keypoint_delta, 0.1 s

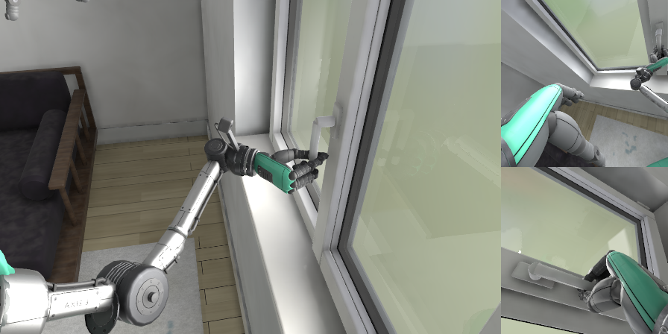R 151 471 645, 94 -17 30, 33 17 -93, 0, tips 11 41 122, 17 48 124, 6 46 62, -11 45 57, -22 42 51. L -302 168 622, 0 100 1, -56 1 -83, 96, tips 15 12 123, 21 -106 124, 4 -106 125, -13 -107 122, -28 -104 102. Camera 1704, 1 61 79, 100 -1 0

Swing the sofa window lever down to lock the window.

R501504514497496502498494502t502510497i502489496m500499501r500499500l500500500 L500502512501500498501501498
